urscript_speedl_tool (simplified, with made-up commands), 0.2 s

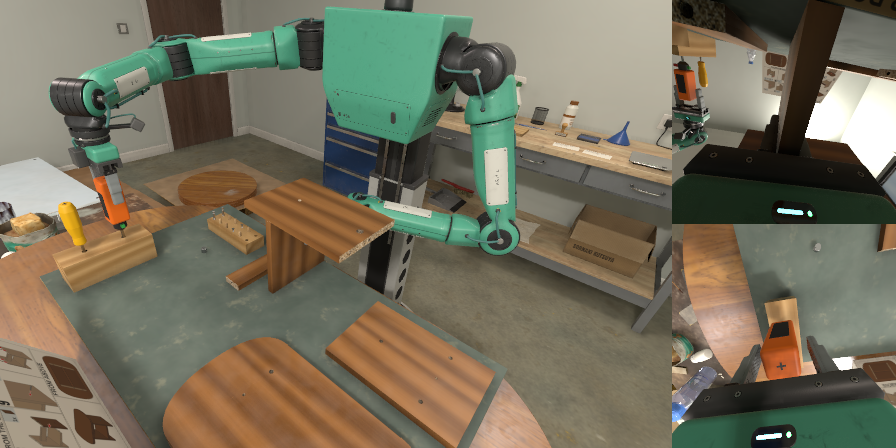R -490 389 712, 0 100 1, 78 0 -63, 66. L -45 474 699, -65 -1 -76, 76 1 -65, 16. Base. Camera 772, 3 53 85, 100 -6 0

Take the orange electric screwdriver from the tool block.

right: speedl(in_tool([0.002, -0.002, 0.121, 0.00, 0.00, 0.00]), a=5)
right: rq_move(102)
left: speedl(in_tool([0.000, 0.000, 0.000, 0.00, 0.00, 0.00]), a=5)
left: rq_move(255)
set_base([0.000, 0.000, 0.00])
